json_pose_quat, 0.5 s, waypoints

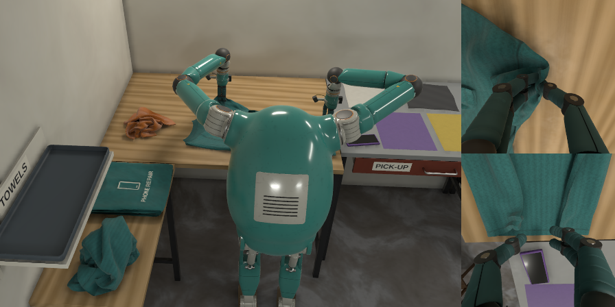R 393 -221 892, -1 1 -100, 100 4 -1, 36, tips 0 -27 146, 12 26 147, -12 26 146. L 613 276 853, 0 0 -100, 100 -5 0, 0, tips 0 6 147, 12 -6 147, -12 -6 147. Base. Camera -1319 87 2074, 77 6 -63, 8 -100 0
{"right": {"position": [0.393, -0.221, 0.892], "rotation": [0.006, -0.693, -0.721, 0.002], "gripper": 0.036, "thumb": [0.000, -0.027, 0.146], "index": [0.012, 0.026, 0.147], "middle": [-0.012, 0.026, 0.146]}, "left": {"position": [0.613, 0.276, 0.853], "rotation": [0.000, 0.726, 0.688, 0.002], "gripper": 0.000, "thumb": [0.000, 0.006, 0.147], "index": [0.012, -0.006, 0.147], "middle": [-0.012, -0.006, 0.147]}, "base": [0.000, 0.000, 0.000]}

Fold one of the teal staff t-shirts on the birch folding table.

{"right": {"gripper": 0.037, "thumb": [0.000, -0.028, 0.146], "middle": [-0.012, 0.026, 0.147]}, "left": {"position": [0.625, 0.276, 0.839], "rotation": [0.001, 0.725, 0.688, 0.004], "thumb": [0.000, -0.022, 0.129], "index": [0.012, 0.016, 0.135], "middle": [-0.012, 0.015, 0.136]}}
